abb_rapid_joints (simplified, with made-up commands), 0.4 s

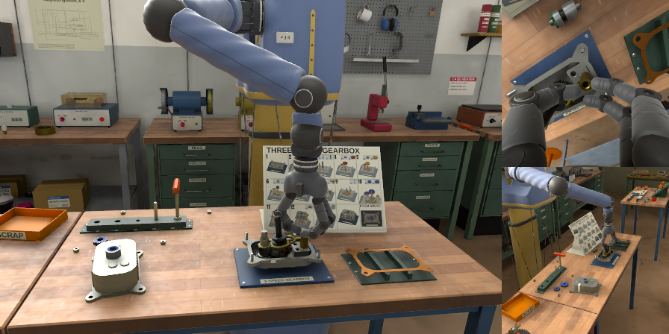R joints 87 24 -112 89 -65 -3 94, 795 -73 89, 2 3 -100, 48 87 4, 8, tips 0 -18 159, 15 18 161, -15 7 158. Torso joints 920. Base. Camera 1659 -273 552, -95 6 -31, 6 100 2
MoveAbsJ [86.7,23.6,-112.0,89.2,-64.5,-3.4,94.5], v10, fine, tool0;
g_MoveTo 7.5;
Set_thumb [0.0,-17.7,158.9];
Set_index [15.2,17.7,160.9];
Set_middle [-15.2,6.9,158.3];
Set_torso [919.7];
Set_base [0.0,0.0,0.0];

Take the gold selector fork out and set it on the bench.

MoveAbsJ [87.1,23.2,-112.0,89.4,-64.7,-2.9,92.5], v20, fine, tool0;
g_MoveTo 0.0;
Set_thumb [0.0,-13.1,156.4];
Set_index [15.2,10.7,157.7];
Set_middle [-15.2,7.5,158.4];
